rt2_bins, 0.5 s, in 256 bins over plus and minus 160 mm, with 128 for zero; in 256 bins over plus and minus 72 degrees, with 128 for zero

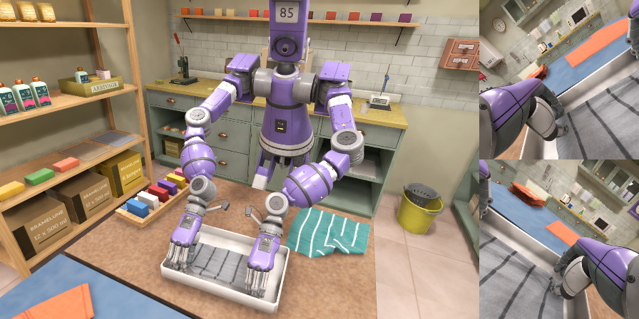R 711 -73 828, 27 2 -96, 96 7 27, 22, tips 15 28 124, 21 65 126, 4 65 126, -12 65 122. L 696 130 827, 27 2 -96, -96 -8 -27, 22, tips 15 -28 124, 21 -65 126, 4 -65 125, -13 -65 122. Base. Camera 1142 256 1449, -82 -33 -46, -40 92 4

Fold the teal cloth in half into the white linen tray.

0 143 129 157 130 112 128 177 129 128 128 128 130 128 128 131 128 128 131 128 143 129 157 129 112 128 179 129 127 128 128 125 128 128 126 128 128 125 128 128 128 128
